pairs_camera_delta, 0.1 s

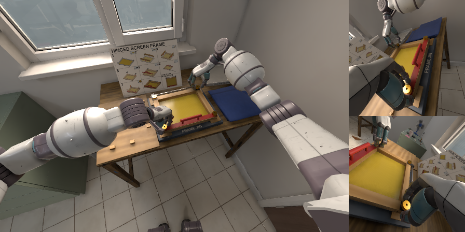R 155 -198 844, 1 59 81, -99 9 -5, 34, tips 21 30 153, 34 85 155, 9 85 155. L -53 54 658, 1 61 80, -49 69 -52, 35, tips 22 -31 153, 34 -86 154, 9 -86 154. Base. Head -8 54. Camera 641, 0 -59 -80

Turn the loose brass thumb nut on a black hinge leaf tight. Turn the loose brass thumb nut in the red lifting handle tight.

R: position x=-2 y=-1 z=+0 rotation rx=-0.8 ry=-16.5 rz=-22.5 grip=-11 thumb thumb_x=+0 thumb_y=+6 thumb_z=+0 index index_x=+0 index_y=-7 index_z=+0 middle middle_x=+0 middle_y=-6 middle_z=+0 | L: position x=+2 y=-1 z=+0 rotation rx=+0.7 ry=-15.7 rz=-20.8 grip=-9 thumb thumb_x=+0 thumb_y=-4 thumb_z=+0 index index_x=+0 index_y=+4 index_z=+0 middle middle_x=+0 middle_y=+3 middle_z=+0 | base forward=+0 left=+0 turn_left=+0.0 | head pan=+0.1 tilt=+0.0
